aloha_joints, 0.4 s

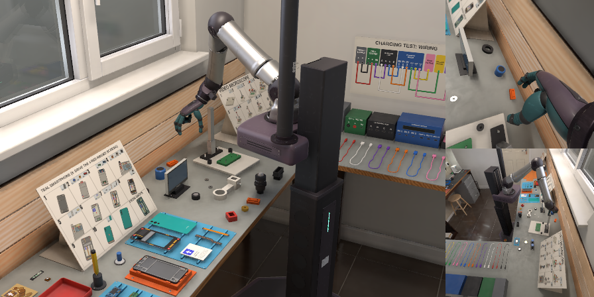R joints -2 57 -22 92 -101 -55 53, 561 -3 169, -6 5 -100, 54 84 1, 76, tips 15 1 124, 24 92 126, 6 92 125, -10 41 66, -21 39 59. Torso joints 810. Base. Camera -997 1437 1053, 63 -66 -42, -73 -68 -1
[-0.027, 1.002, -0.384, 1.609, -1.754, -0.966, 0.919, 0.79, 0.015, 0.001, 0.124, 0.024, 0.092, 0.126, 0.006, 0.092, 0.125, -0.010, 0.041, 0.066, -0.021, 0.039, 0.059, 0.810, 0.000, 0.000, 0.000]

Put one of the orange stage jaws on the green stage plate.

[-0.055, 1.171, -0.305, 1.458, -1.704, -0.886, 0.587, 0.80, 0.015, 0.000, 0.124, 0.024, 0.093, 0.126, 0.006, 0.093, 0.125, -0.010, 0.041, 0.065, -0.021, 0.039, 0.059, 0.810, 0.000, 0.000, 0.000]
